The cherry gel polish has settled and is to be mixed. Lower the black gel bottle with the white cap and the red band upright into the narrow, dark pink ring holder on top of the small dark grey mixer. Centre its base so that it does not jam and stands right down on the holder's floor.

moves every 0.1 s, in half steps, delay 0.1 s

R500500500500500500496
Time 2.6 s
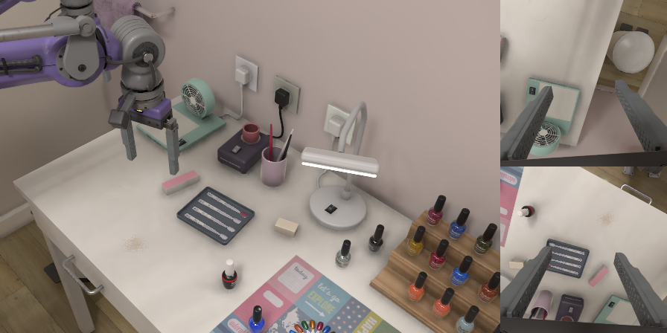C543 R461659422501600500408501540080e372585370 L411667509500600500409500541080e337626442

R503506497501502498500
R511514491504506495491
R520526483509512492500
R531538476514518488496
R536544472516522482500
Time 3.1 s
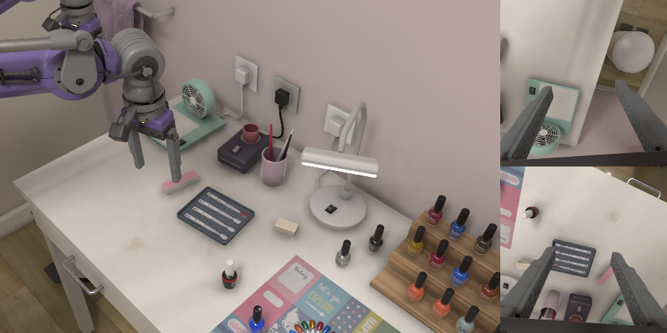C543 R465665419507600506412503548067e370585369 L411667509500600500409500541080e337626442

R536544472517524480496
R536542473517524480500
R535540475517524480496
R532540477518524483500
R532538477518524483495
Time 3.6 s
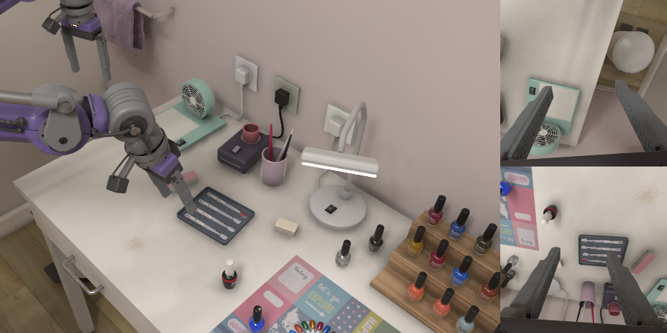C543 R474676412526595517425508566059e366585367 L411667509500600500409500541080e337626442

R532538477517524480500
R532540479517524480496
R532540479516524482500
R532540479516524482496
R532544479517524480500
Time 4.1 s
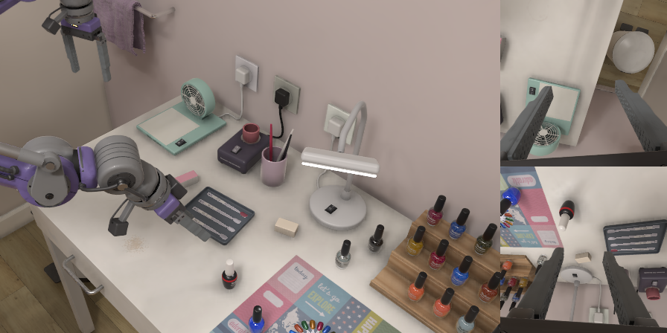C543 R484688406549584525446507584046e369585368 L411667509500600500409500541080e337626442

R532548479517524480500
R533552483516524482500
R531556487516524484500
R523550493512518487500
R513536498506508494500
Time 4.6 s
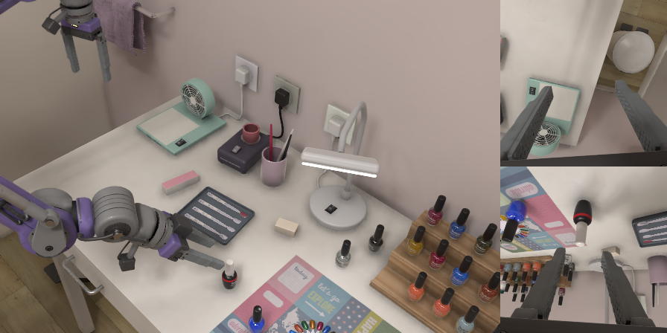C543 R492702402567570524465500594046e385588373 L411667509500600500409500541080e337626442

R506520500
R502508501500502500500
hold
R500500500500500500500
hold
hold
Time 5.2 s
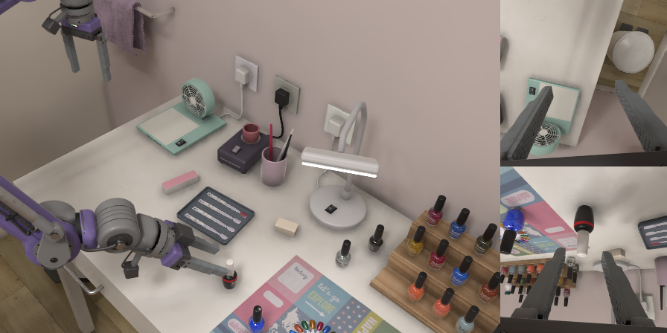C543 R493705402568569524467500594046e388590374 L411667509500600500409500541080e337626442

R506504502
R513514504
R527528508
R540542513500500500486
R540542513
R529530509
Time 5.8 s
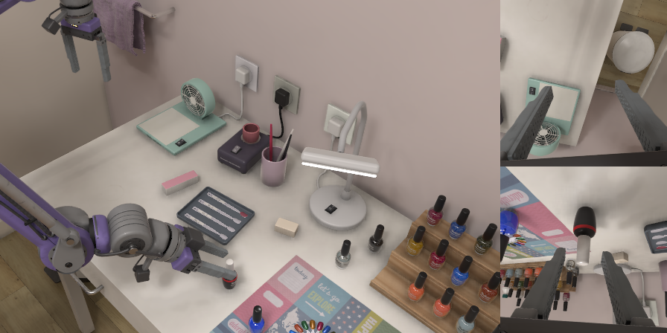C543 R500712404568569524467500594044e400595378 L411667509500600500409500541080e337626442

R513516504
R504506501
hold
R500500500500500500468
hold
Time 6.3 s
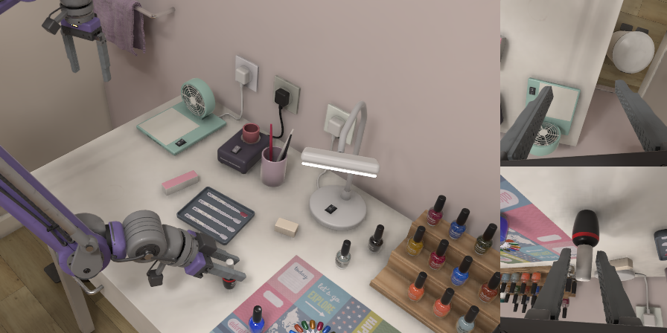C543 R502715405568569524467500594025e403597379 L411667509500600500409500541080e337626442

hold
hold
R500496500
R500484500
R499468502
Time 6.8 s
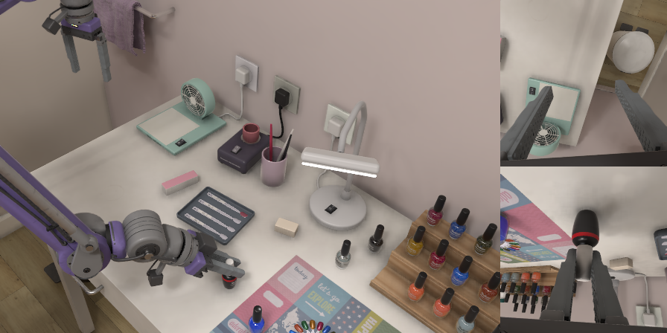C543 R503714405568569524467500594016e403597378 L411667509500600500409500541080e337626442

R501446504
R500432508
R500438513
R502454515
R503476509
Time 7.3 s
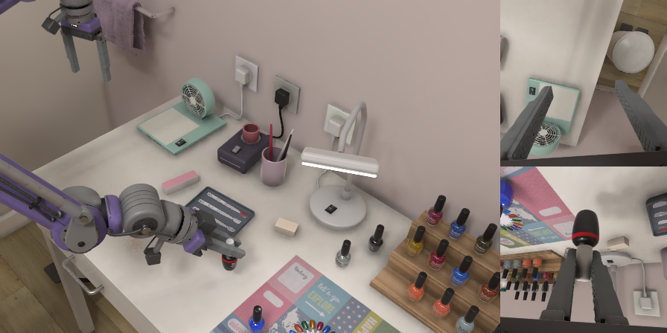C543 R502699407568570524467500594016e391591375 L411667509500600500409500541080e337626442

hold
R500500500
hold
R499498504
R495494515500498500500
R490490531500496500500
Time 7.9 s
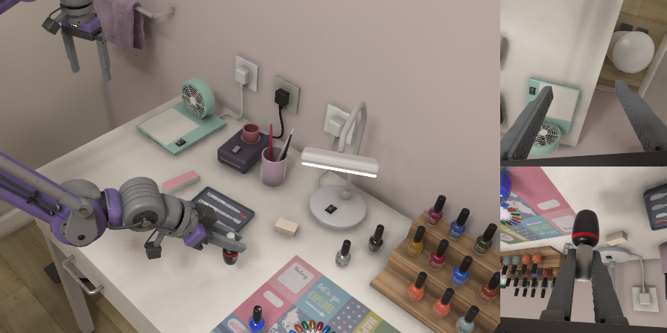C543 R503697408568569524467500594016e389590375 L411667509500600500409500541080e337626442

R485482556500494500500
R481476580500490500500
R478474598500488500500
R477476608500486500500
R478482610500484500500
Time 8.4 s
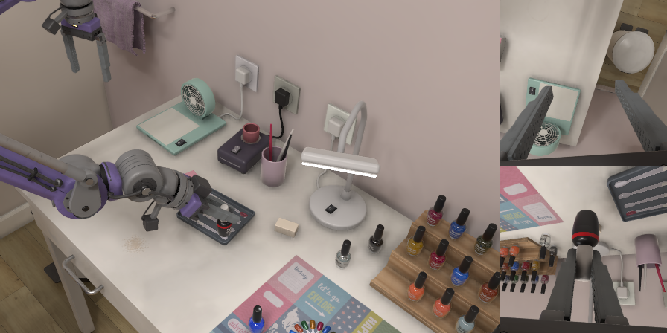C543 R498692428566570529459500591016e384589376 L411667509500600500409500541080e337626442

R482486612500484500500
R486490611502484501500
R490494612502482501500
R494496613500482500500
R500498613500482500500
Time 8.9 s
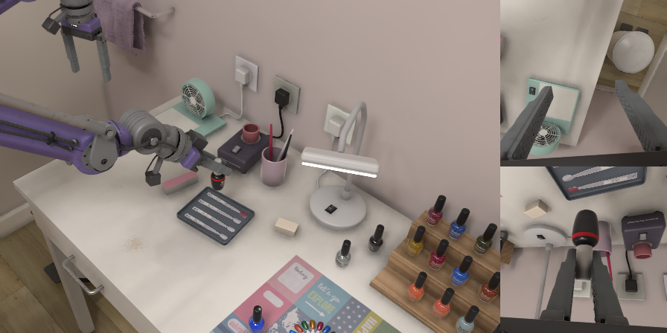C543 R494689456561570538447500585016e387591382 L411667509500600500409500541080e337626442

R506500613502484501500
R511500610503484499500
R520500611501484498500
R529500608500484500500
R539500604502486501500
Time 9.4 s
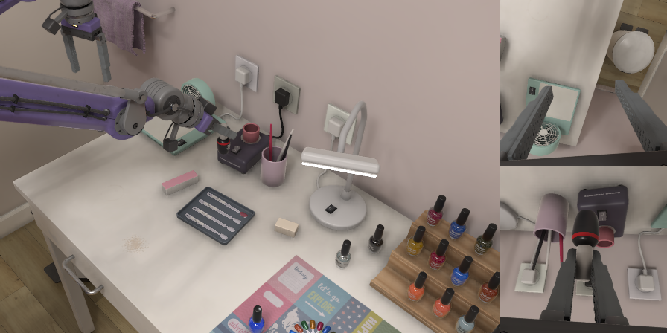C543 R496689487554570547434500575016e396600394 L411667509500600500409500541080e337626442

R547502597502488501500
R553506584500490500500
R554508569501494498500
R542510547
R528508525
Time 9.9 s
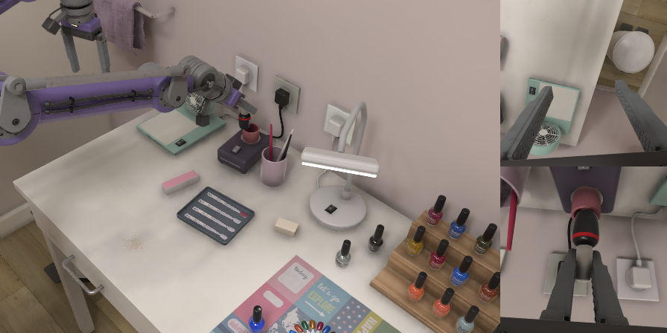C543 R509690512549570552427500568016e409619408 L411667509500600500409500541080e337626442

R514504509
R504500501
hold
hold
R499506497
R497512497
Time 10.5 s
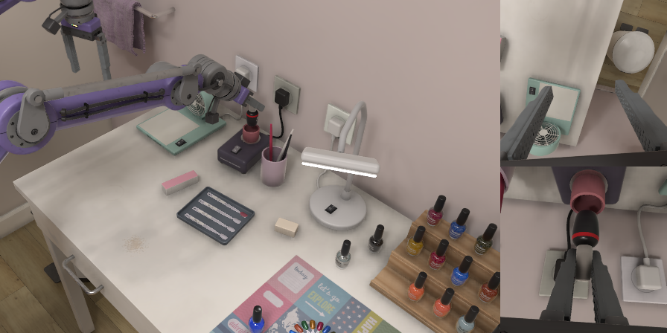C543 R513691516549569552427500568016e412624410 L411667509500600500409500541080e337626442

R499520497
R498528499499500502500
R500532500
R500530500
R500524500
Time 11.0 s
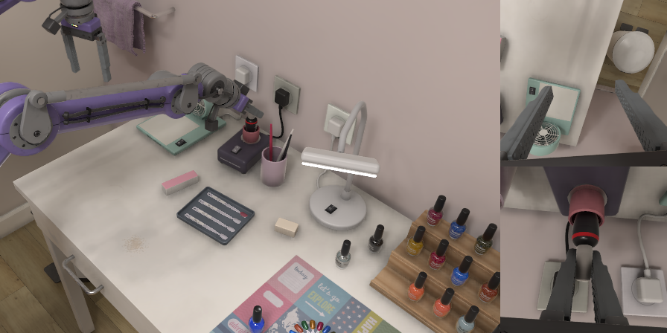C543 R512697516549570552427499568016e412626411 L411667509500600500409500541080e337626442

R500516500
R500508500
hold
hold
R500504500500500500520
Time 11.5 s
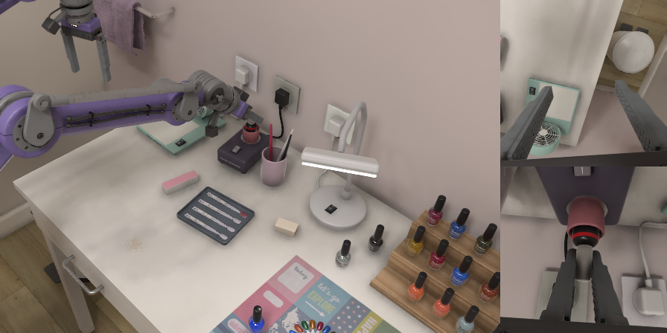C543 R512701516549570552427500568016e413627412 L411667509500600500409500541080e337626442

hold
hold
hold
R497494497500500500519
R490486491
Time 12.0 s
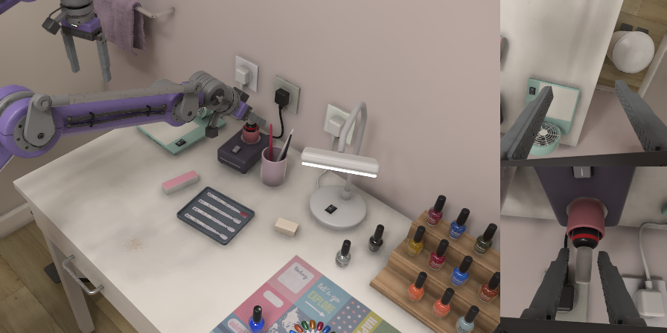C543 R512701516549570552427500568043e413627412 L411667509500600500409500541080e337626442

R481474479
R470458468
R463446459
R461442458
R467452465
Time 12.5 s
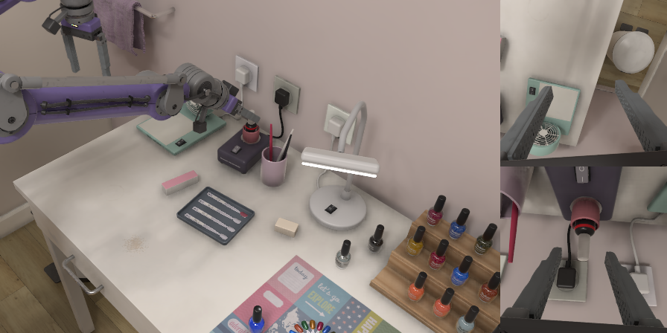C543 R505691508549570553427500568055e407615406 L411667509500600500409500541080e337626442

R478470476
R489484488
hold
hold
R500500500
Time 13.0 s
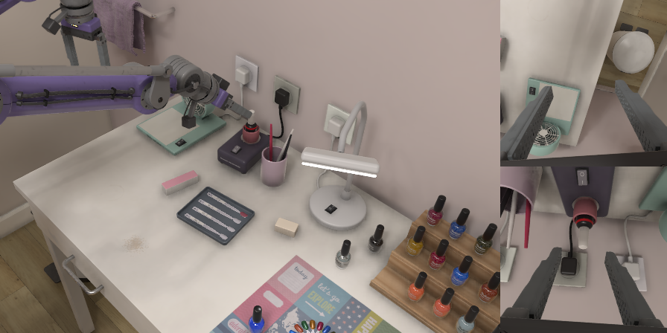C543 R501685503549570552427500568055e401607401 L411667509500600500409500541080e337626442

hold
hold
hold
hold
hold
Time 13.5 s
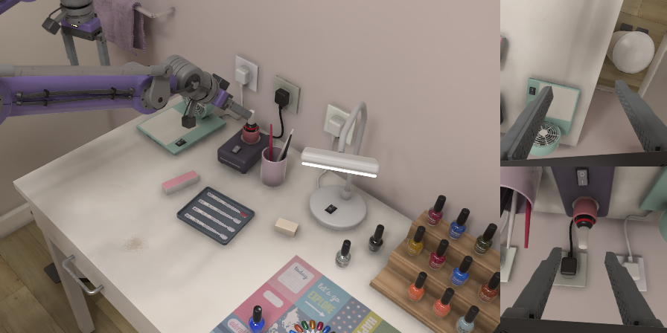C543 R501685503549570552427500568055e401607401 L411667509500600500409500541080e337626442

hold
hold
hold
hold
hold
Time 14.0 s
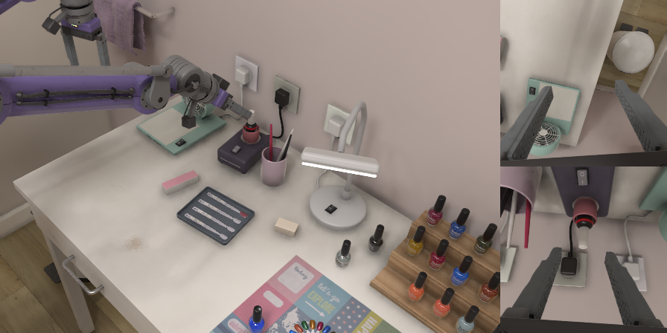C543 R501685503549570552427500568055e401607401 L411667509500600500409500541080e337626442

done
